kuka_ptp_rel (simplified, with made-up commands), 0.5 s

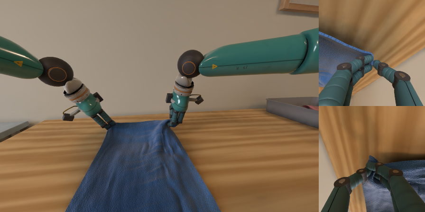R joints 78 47 -67 89 -120 69 61, 605 -128 65, 41 8 -91, -91 1 -41, 0, tips 0 -7 145, 12 -4 143, -12 8 149. L joints 93 53 -94 83 -95 34 80, 633 122 62, 43 -34 -84, 85 47 24, 0, tips 0 10 146, 12 -5 147, -12 -6 148. Torso joints 466. Base. Head -9 17. Camera 200 -14 260, 94 -14 -30, -15 -99 0

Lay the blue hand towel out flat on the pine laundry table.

R: PTP_REL {A1 1.22, A2 -4.93, A3 -0.94, A4 -11.00, A5 2.63, A6 -0.25, A7 -5.64}
L: PTP_REL {A1 -2.11, A2 -6.55, A3 1.69, A4 -12.21, A5 6.68, A6 2.75, A7 -10.30}
